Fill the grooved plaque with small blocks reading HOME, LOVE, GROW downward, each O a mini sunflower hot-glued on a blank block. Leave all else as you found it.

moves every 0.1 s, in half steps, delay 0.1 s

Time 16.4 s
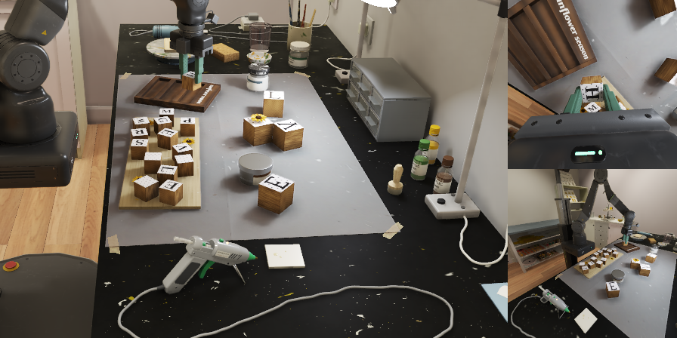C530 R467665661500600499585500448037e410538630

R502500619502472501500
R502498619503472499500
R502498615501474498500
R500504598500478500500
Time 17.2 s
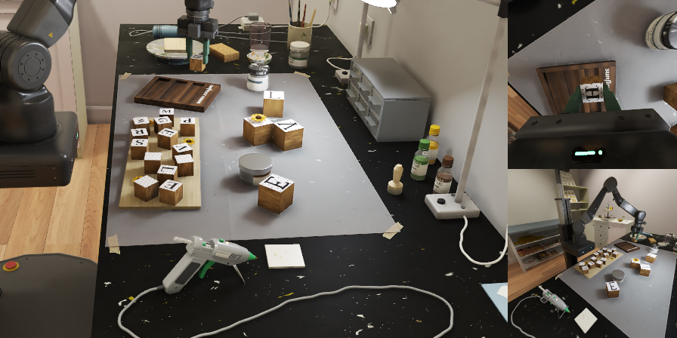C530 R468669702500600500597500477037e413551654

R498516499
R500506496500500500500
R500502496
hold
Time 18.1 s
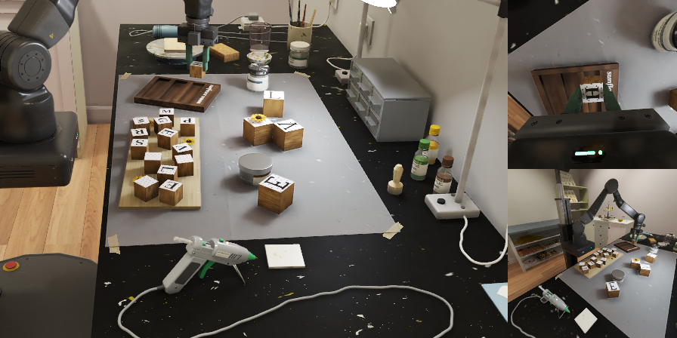C530 R467674701500600500597500477037e415554656

R499530497504500519500
R501526498504500519500
R501518498505500513500
R503508497
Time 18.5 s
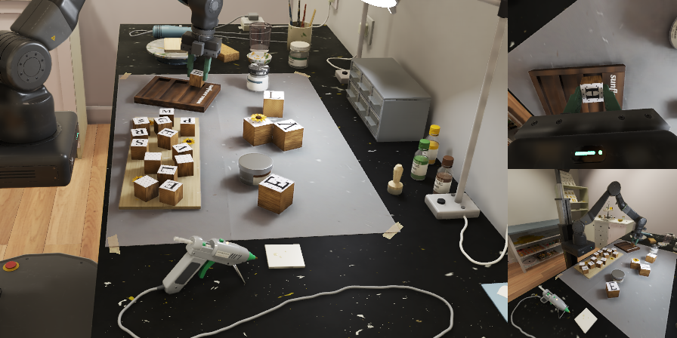C530 R468681701488599502597512478037e420558658

R505502498500500500500
R500504500496500485500
R497508503492500473500
R496508505496500479500
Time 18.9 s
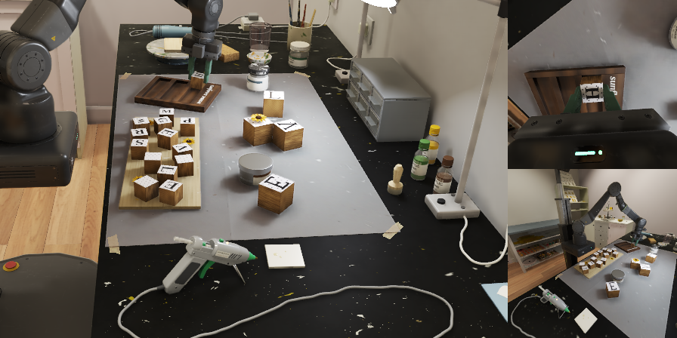C530 R468683701493600501597507477037e421559659

R498506504
R498504499
R498500499500500500510
R498498499500500500509
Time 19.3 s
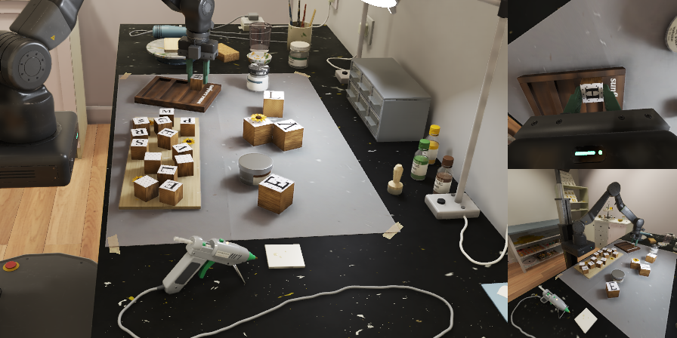C530 R468684702500600500597500477037e418559660

hold
hold
hold
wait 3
R498474499
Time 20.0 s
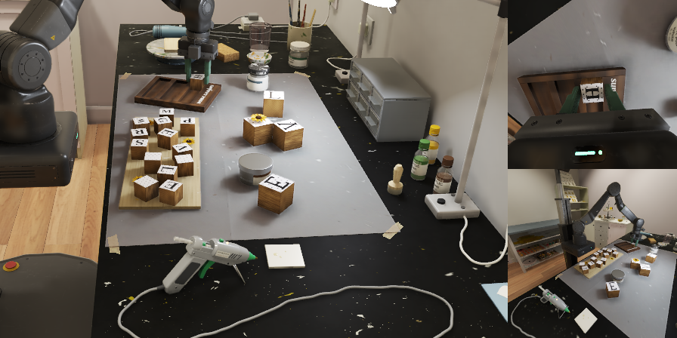C530 R468684702500600500597500477046e418559661

R497448497
R497436488
R496440474500502500500
R494460445500504500500
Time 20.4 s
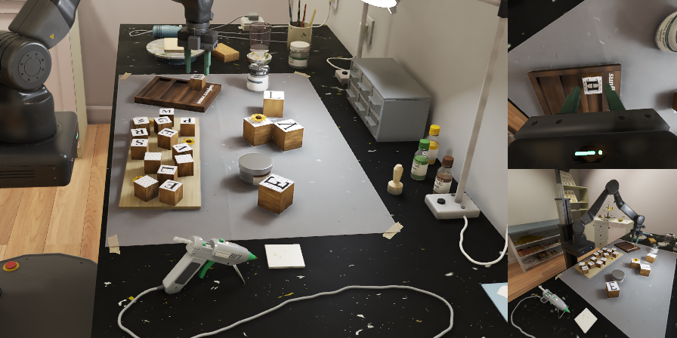C530 R468675701500600500597500477046e415554657

R488482414500506500500
R485494391500506500500
R484498377500508500500
R484500373500508500500
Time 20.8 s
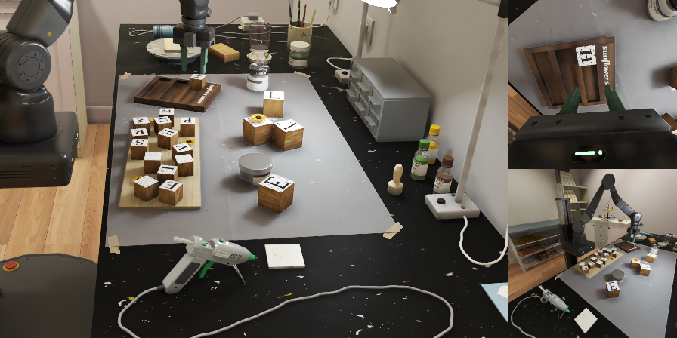C530 R466670685500600500596500473046e412546646

R484498373498508499500
R483498375498508499500
R482498374500508500500
R482500372500508500500
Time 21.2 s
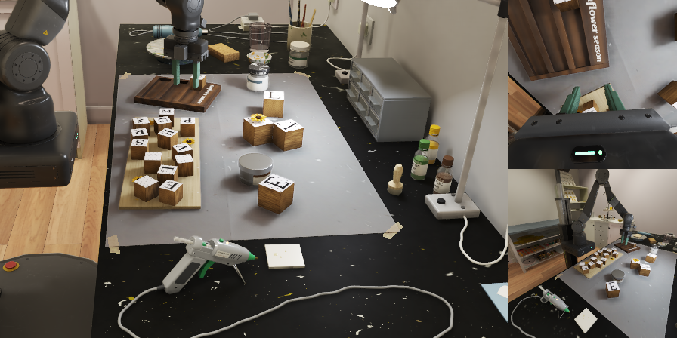C530 R462670657500600500595500467046e410538632

R484500373497508501500
R486498374497506501500
R485500375500506500500
R486508384500508500500
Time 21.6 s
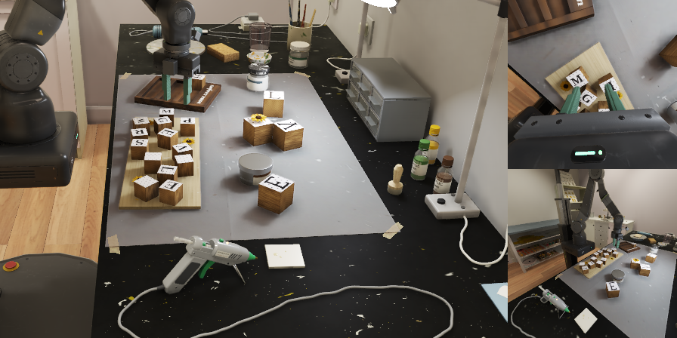C530 R459670630500600500593500462046e409534619

R487514400498506499500
R492512433498504499500
R496506465
R499502488
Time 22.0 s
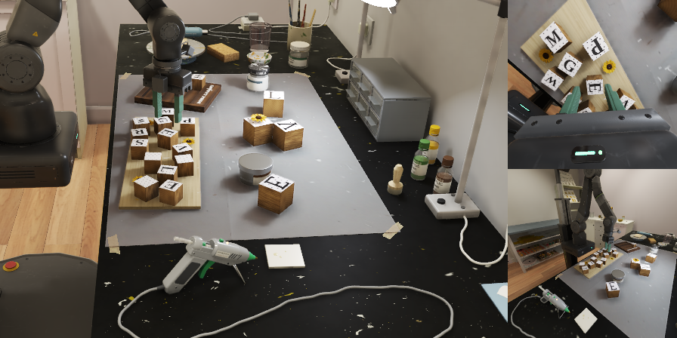C530 R456672609500600501591500458046e411533610

hold
R500500500
hold
hold
R500512496
